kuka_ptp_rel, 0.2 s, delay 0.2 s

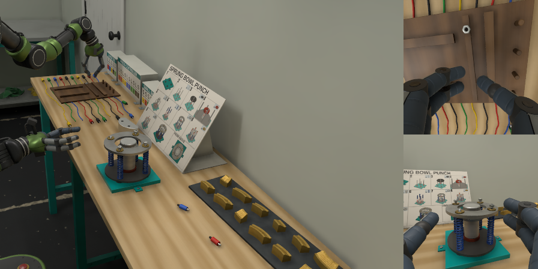R joints -63 -53 126 -116 -44 -160, 331 -175 159, 95 -26 17, -28 -96 9, 86, tips 0 -52 146, 12 51 146, -12 51 147. L joints 38 41 67 24 -85 136, 606 587 97, -12 1 -99, 98 -16 -12, 16, tips 0 17 146, 12 -16 146, -12 -16 147. Torso joints 638. Base. Camera 54 -1386 783, 47 76 -44, 87 -49 9

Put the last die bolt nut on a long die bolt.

R: GRIP(85.9)
L: PTP_REL {A1 0.88, A2 1.27, A3 -4.90, A4 0.54, A5 3.70, A6 -0.78}
